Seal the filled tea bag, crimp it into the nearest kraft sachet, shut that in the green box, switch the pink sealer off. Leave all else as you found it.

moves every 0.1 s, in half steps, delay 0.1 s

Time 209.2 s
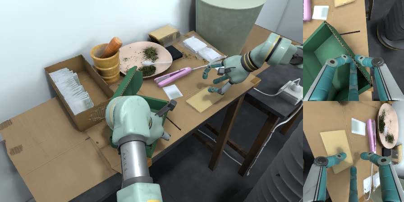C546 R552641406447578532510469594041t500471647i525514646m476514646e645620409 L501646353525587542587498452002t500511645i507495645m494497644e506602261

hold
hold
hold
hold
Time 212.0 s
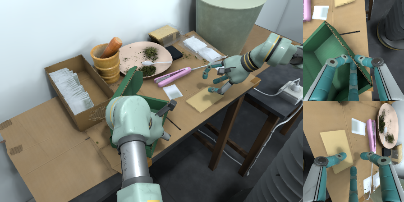C546 R552641406447578532510469594041t500471647i525514646m476514646e645620409 L501646353525587542587498452002t500511645i507495645m494497644e506602261

hold
hold
hold
hold
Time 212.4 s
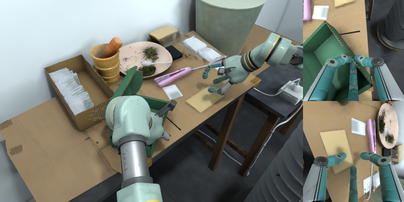C546 R552641406447578532510469594041t500471647i525514646m476514646e645620409 L501646353525587542587498452002t500511645i507495645m494497644e506602261

hold
hold
hold
hold
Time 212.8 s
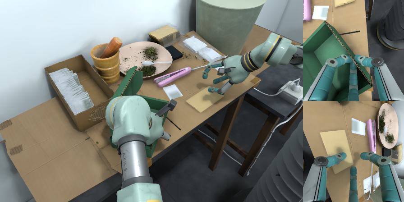C546 R552641406447578532510469594041t500471647i525514646m476514646e645620409 L501646353525587542587498452002t500511645i507495645m494497644e506602261

hold
hold
hold
hold
